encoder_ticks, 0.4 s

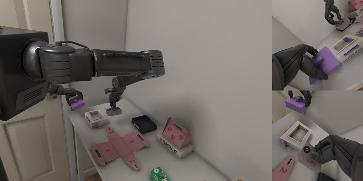R joints 90 53 -124 102 71 -31 21, 491 -217 130, -14 -11 -98, 76 63 -18, 7, tips 12 27 105, 21 47 106, 5 47 106, -8 35 47, -18 35 43. L joints 10 25 -35 107 27 -43 -1, 485 38 114, 26 -23 -94, -72 60 -34, 69, tips 13 1 105, 20 -80 105, 5 -81 105, -9 -36 47, -19 -35 43. Torso joints 891. Base. Camera -305 -516 639, 89 19 -42, 25 -96 9
3071,2649,640,3214,2850,1692,2284,7,12,27,105,21,47,106,5,47,106,-8,35,47,-18,35,43,2159,2327,1645,3270,2352,1562,2042,69,13,1,105,20,-80,105,5,-81,105,-9,-36,47,-19,-35,43,891,0,0,2048

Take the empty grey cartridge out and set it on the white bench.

2957,2723,754,3276,2491,1523,2872,0,14,43,100,19,39,103,4,40,102,-8,35,47,-18,35,43,2159,2327,1645,3270,2352,1561,2042,54,15,-40,99,18,-57,105,4,-59,102,-9,-35,47,-18,-35,43,891,0,0,2048
